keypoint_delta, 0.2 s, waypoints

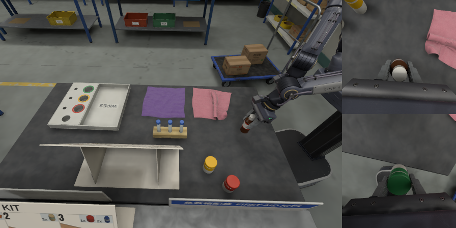R 571 626 623, 0 100 0, -29 0 96, 50. L 368 630 465, -34 94 -2, -5 0 100, 39. Base. Camera 747, 1 77 63, 100 -1 0

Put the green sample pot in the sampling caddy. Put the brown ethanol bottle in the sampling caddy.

R500500500499500504501500496 L512475507500500494500500505
